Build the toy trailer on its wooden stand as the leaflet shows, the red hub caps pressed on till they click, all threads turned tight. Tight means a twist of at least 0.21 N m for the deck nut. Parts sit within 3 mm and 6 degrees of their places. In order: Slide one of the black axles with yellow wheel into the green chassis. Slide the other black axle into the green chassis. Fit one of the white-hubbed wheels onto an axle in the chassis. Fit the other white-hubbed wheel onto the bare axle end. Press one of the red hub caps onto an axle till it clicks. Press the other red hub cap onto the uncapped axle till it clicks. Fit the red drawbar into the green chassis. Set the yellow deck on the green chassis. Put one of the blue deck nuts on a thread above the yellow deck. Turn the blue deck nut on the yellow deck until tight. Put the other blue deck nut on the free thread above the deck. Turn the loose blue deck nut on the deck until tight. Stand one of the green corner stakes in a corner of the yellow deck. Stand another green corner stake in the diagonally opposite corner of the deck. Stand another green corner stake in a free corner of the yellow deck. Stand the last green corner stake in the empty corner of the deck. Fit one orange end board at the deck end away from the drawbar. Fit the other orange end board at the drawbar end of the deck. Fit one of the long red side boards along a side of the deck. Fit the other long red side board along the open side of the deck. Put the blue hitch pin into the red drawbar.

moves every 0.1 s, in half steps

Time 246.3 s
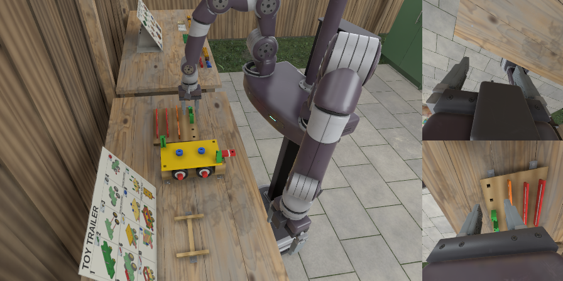C543 R482692501501600498401501484046e507571507 L554680347501600501458500591094e566558372

R498554619
R503556601
R505548568
R505536534
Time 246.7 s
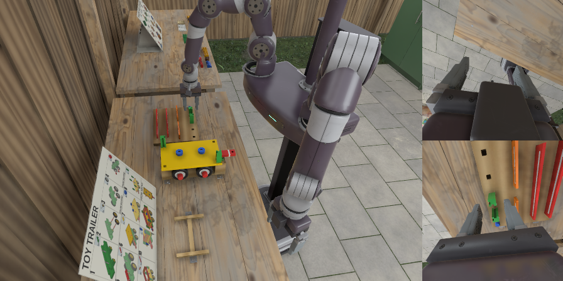C543 R481704524501600498401501484046e502581520 L554679347501600500458500591094e566558372

R504520514
R503506504
hold
hold
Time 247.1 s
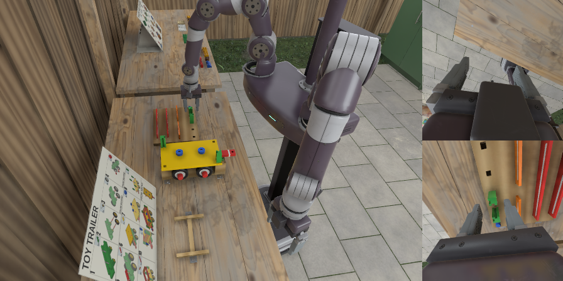C543 R481707525501600499401501484046e501583521 L554680347501600500458500591094e566558372

R501520503502502501500
R501542503
R502550501501502498500
R502542501500502500500
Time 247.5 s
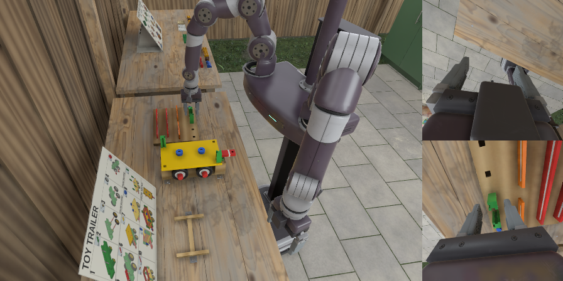C543 R481712525501600500401501485046e498589521 L554679347501600500458500591094e566558372

R502534501
R502524501
R502512501
hold
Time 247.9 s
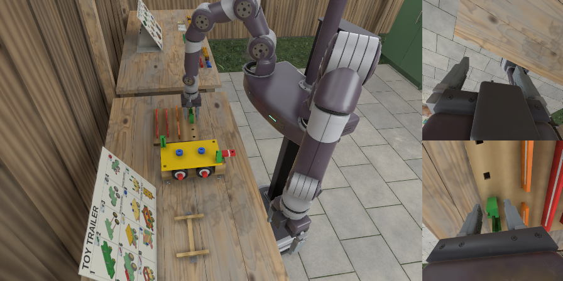C543 R481719525501600500401501486046e496594522 L554679347501600500458500591094e566558372

hold
R502498501500500500460
R502498501500500500460
R502498501500500500471
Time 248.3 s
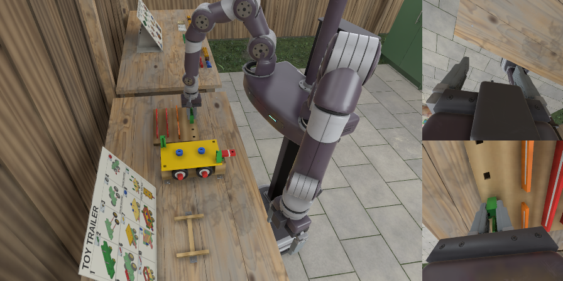C543 R481719525501600500401501486019e496594522 L554679347501600500458500591094e566558372

hold
hold
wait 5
R503478499
R502456496500494500500
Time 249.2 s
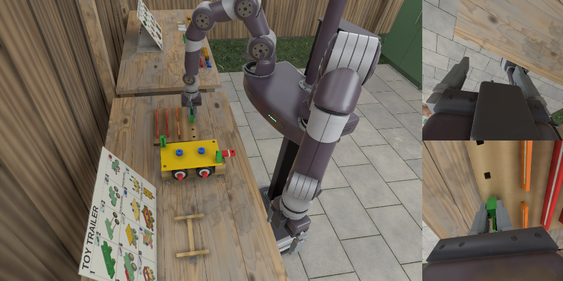C543 R481716525501600500401501485019e497593522 L554679347501600500458500591094e566558372

R504440488500468500500
R508436477500440500500
R512438461500418500500
R516442445499404497500
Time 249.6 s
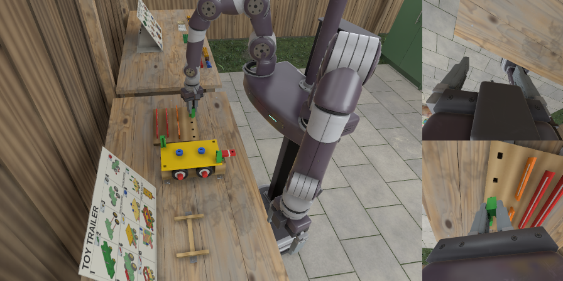C543 R483704519500600501418500443019e501581517 L554679347501600500458500591094e566558372

R520448436499398497500e531454453
R524452433498398499500
R528458431498398499500
R528460429498398499500
